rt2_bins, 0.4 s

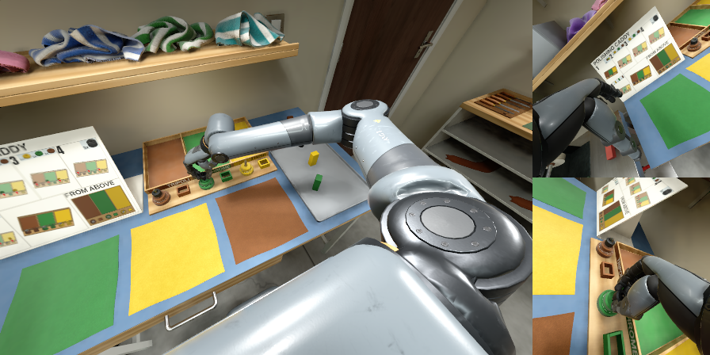R 583 -1 893, 0 1 -100, 55 84 0, 19, tips 16 27 123, 25 61 125, 6 64 124, -14 43 56. L 321 566 1106, 1 0 -100, -100 1 -1, 96, tips 17 13 122, 29 -106 123, 6 -107 125, -18 -107 121. Base. Head -26 52. Camera 118 -33 1391, 56 -27 -78, -44 -90 0

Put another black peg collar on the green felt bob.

0 128 128 121 128 128 128 243 128 128 128 128 128 128 128 128 128 128 128 128 128 128 128 128 128 128 0 128 128 128 128 128 128 128 128 128 128 128 128 128 128 128 128 128
